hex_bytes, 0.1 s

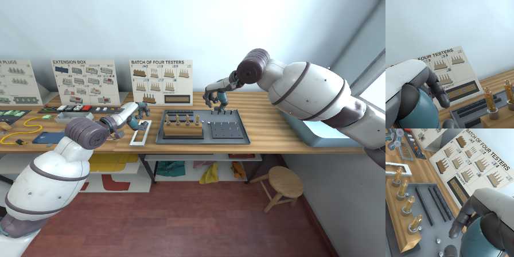R 100 371 508, -1 100 1, -64 -1 77, 4, tips 24 41 133, 26 76 136, 9 55 92. L -218 411 471, 40 80 45, -7 52 -85, 10, tips 24 -36 133, 26 -80 135, 9 -54 92. Base. Head 0 45. Camera 545, 0 71 71, 100 0 0

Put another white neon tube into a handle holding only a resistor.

73B7818AB800800800F73800800800800800800800800800800800800800800800E98800800800800800800800800800800800800800800
